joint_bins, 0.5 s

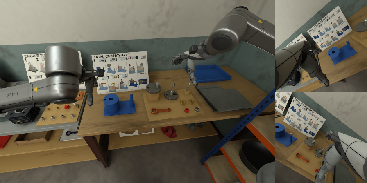R joints 54 84 -30 116 -102 80 -133, 544 -309 326, -2 7 -100, 100 -1 -2, 104, tips 6 -39 115, 25 142 111, 7 143 112, -12 143 109. L joints 68 50 -54 138 53 -106 90, 552 103 282, 0 0 -100, -100 0 0, 104, tips 9 10 133, 25 -112 135, 6 -113 135, -11 -113 131. Torso joints 705. Base. Camera 137 -18 631, 73 -14 -66, -19 -98 0

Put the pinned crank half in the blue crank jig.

199 95 28 85 112 96 148 255 128 128 128 128 128 128 128 128 128 128 128 128 128 128 128 129 128 128 128 255 128 128 128 128 128 128 128 128 128 128 128 128 128 128 128 128
